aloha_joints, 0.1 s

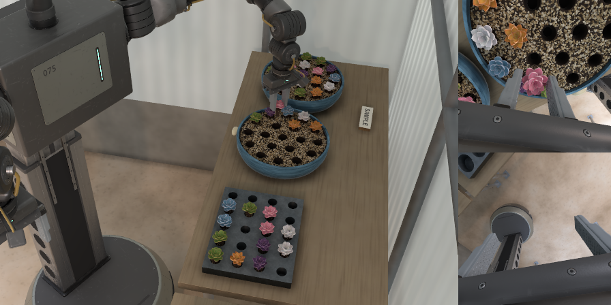R joints -28 142 36 97 -77 43 131, 482 -411 485, 0 0 -100, 0 -100 0, 110. L joints 102 85 -118 105 -74 -3 93, 353 579 154, 0 -1 -100, -30 -95 1, 35. Torso joints 820. Base. Camera 1128 -640 1289, -45 57 -69, 77 64 2
[1.786, 1.476, -2.062, 1.835, -1.296, -0.047, 1.617, 0.32, -0.492, 2.481, 0.620, 1.701, -1.350, 0.748, 2.295, 1.00, 0.820, 0.000, 0.000, 0.000]

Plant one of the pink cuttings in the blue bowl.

[1.779, 1.473, -2.065, 1.831, -1.286, -0.048, 1.615, 0.30, -0.493, 2.481, 0.620, 1.701, -1.350, 0.748, 2.295, 1.00, 0.820, 0.000, 0.000, 0.000]
